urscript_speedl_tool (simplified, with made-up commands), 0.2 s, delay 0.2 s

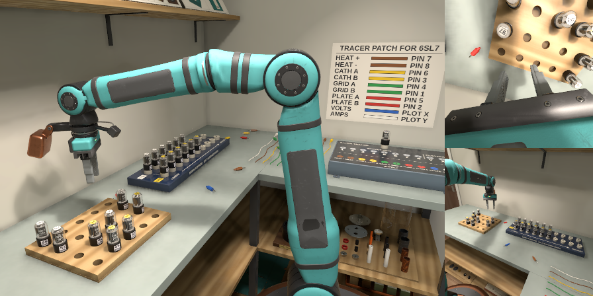R -379 370 852, 1 100 1, 13 1 -99, 42. Base. Camera 514, 0 33 95, 100 2 0

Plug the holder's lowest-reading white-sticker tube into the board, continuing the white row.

speedl(in_tool([-0.139, 0.190, 0.041, 0.00, 0.00, 0.00]), a=5)
rq_move(157)
set_base([0.000, 0.000, 0.00])
